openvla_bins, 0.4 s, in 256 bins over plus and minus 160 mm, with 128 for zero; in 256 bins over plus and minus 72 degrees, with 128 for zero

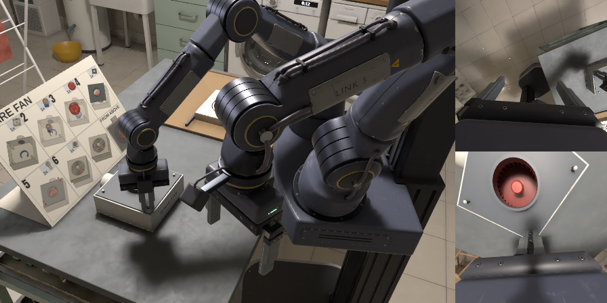R -196 129 1011, -3 79 61, 98 -11 19, 8. L 16 132 620, -4 79 61, -64 -49 59, 110. Base. Camera 805, 4 -79 -61

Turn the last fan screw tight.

128 128 128 125 191 177 0 128 128 128 128 128 128 255 128 128 128
